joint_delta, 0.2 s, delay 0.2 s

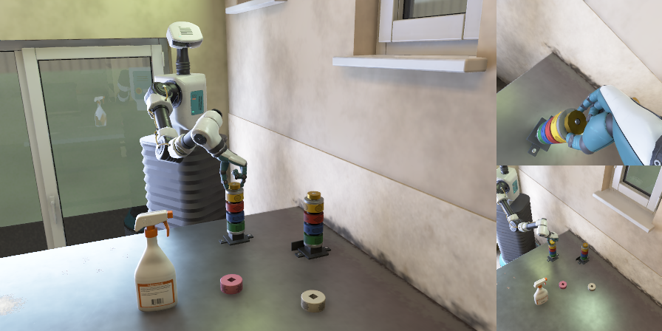R joints 48 30 75 59 -105 -54, 562 -362 209, 0 -1 -100, 50 86 -1, 25, tips 16 19 125, 15 74 126, 7 43 74, -10 40 66, -22 39 59. Torso joints 360. Base. Camera 1416 -1449 665, -57 78 -27, 81 58 -3

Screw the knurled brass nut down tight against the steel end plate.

R504501494509495484483t501517496i502483496m500500497r500501497l501500498 B500500500
